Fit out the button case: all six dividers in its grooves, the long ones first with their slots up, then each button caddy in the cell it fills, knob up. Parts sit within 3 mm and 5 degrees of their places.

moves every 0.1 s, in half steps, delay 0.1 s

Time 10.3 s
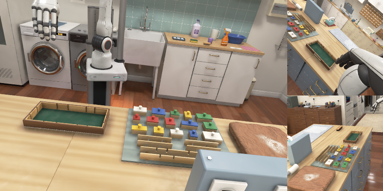C528 R394565510500600500523500403136t521485675i530648677m506649678r482650673l460647646e440512624

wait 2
Re500494500
Re502486501
Re501480503
R501502503e501476503
Re503472503
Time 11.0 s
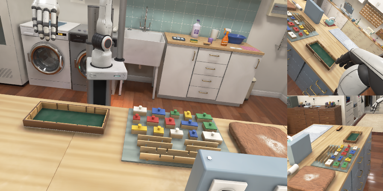C528 R394565510500600500523500403136t521485675i530648677m506649678r482650673l460647646e441508625

Re501466503
Re502462501
Re500460500
Re500460500
Re500460500
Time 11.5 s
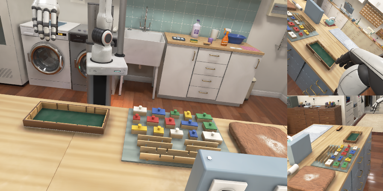C528 R394565510500600500523500403136t521485675i530648677m506649678r482650673l460647646e441498625

Re500458500
Re498458499
Re499460497
Re499462497
Re499468497
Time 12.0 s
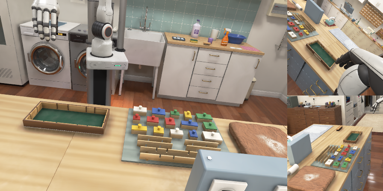C528 R394565510500600500523500403136t521484675i530648677m506649678r482650673l460647646e440486624

R502498501e499474497
Re498478499
R499498502
Re500492500
hold
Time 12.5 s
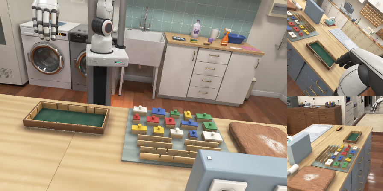C528 R394565510500600500523500403136t521484675i530648677m506649678r482650673l460647646e440482623

hold
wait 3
Ri501500500r500495501
Ri502500500m501500500r500467498l502482507
Ri503500500m502500500r502419471l506440504
Rm503500500r503417436l510412472
